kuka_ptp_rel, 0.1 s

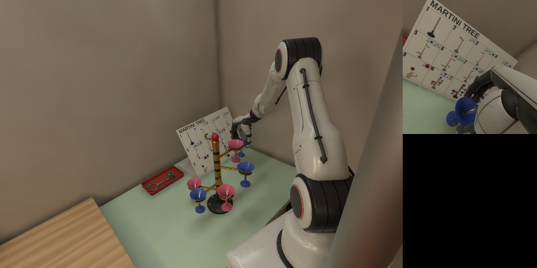R joints 33 39 93 50 29 -91, 689 -293 167, 3 0 -100, 100 4 3, 62, tips 21 22 177, 34 105 178, 9 107 178, -14 57 90, -30 56 81. Torso joints 576. Base. Camera -106 367 790, 78 -41 -48, -51 -86 -9

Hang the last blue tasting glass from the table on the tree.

PTP_REL {A1 -1.17, A2 -2.26, A3 1.34, A4 -1.92, A5 0.47, A6 2.58}
GRIP(58.7)
